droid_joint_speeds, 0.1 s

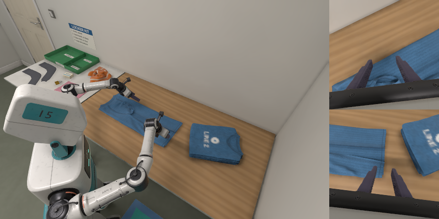R joints 97 -3 -90 64 -100 67 34, 592 141 141, 40 30 -87, 59 -80 0, 44. L joints 101 95 -97 102 -109 62 30, 487 588 121, 55 22 -81, 33 -95 -3, 71. Torso joints 289. Base. Camera 344 -582 1129, 23 67 -70, 95 -30 2

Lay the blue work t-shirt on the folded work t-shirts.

[-0.03, -0.07, 0.03, -0.03, 0.00, -0.08, -0.05, 0.66, -0.02, 0.21, 0.04, 0.07, -0.01, 0.00, -0.04, 0.44, 0.000, 0.004, 0.000, -0.08]
